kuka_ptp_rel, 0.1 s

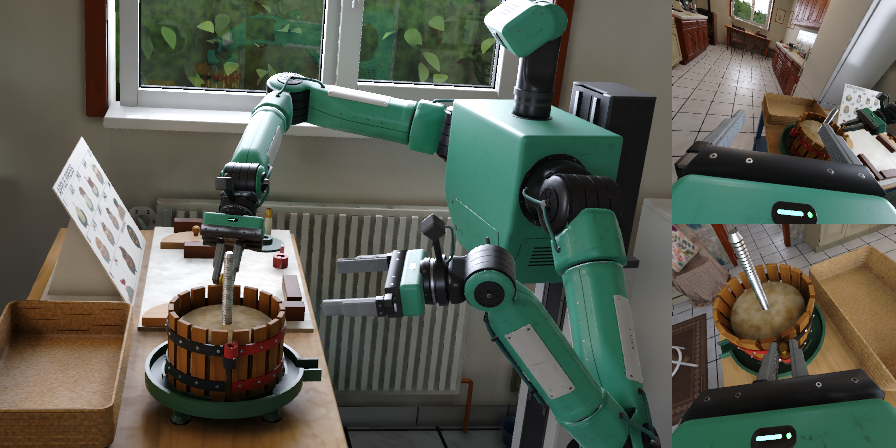R joints 97 30 -108 99 -83 25 -4, 638 39 174, 27 72 -64, 93 -36 0, 16. L joints 4 41 31 127 -105 64 -5, 539 417 313, 88 -42 -20, -40 -91 13, 110. Torso joints 589. Base. Camera 889 1539 801, -27 -91 -32, -96 26 7

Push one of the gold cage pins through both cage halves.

R: PTP_REL {A1 0.20, A2 0.00, A3 -0.04, A4 0.00, A5 0.30, A6 0.05, A7 -0.13}
R: GRIP(0.0)
L: PTP_REL {A1 0.34, A2 0.29, A3 -0.06, A4 -0.02, A5 0.03, A6 0.15, A7 0.37}
SET_torso({t1 -2.8})
